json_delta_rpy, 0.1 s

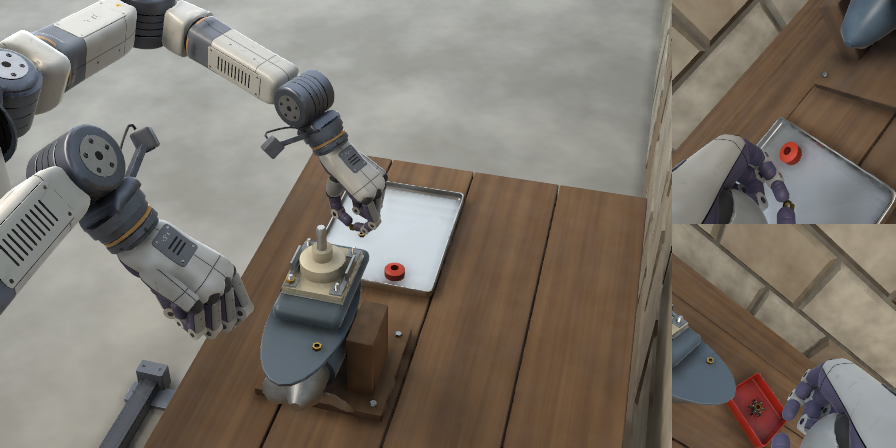R 462 -104 288, 0 0 -100, 100 -10 0, 5, tips 18 32 107, 18 62 108, 6 43 74, -10 40 66, -21 39 59. L 528 379 50, 0 0 -100, -90 43 0, 0, tips 18 -34 106, 19 -55 108, 6 -44 67, -10 -41 60, -21 -40 54. Base. Camera 767 -799 1012, -18 76 -62, 98 20 -3

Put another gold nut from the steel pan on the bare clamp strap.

{"left": {"position": {"x": -0.6, "y": -5.5, "z": 21.0}, "rotation": {"roll": 0.0, "pitch": 0.0, "yaw": -0.5}}}
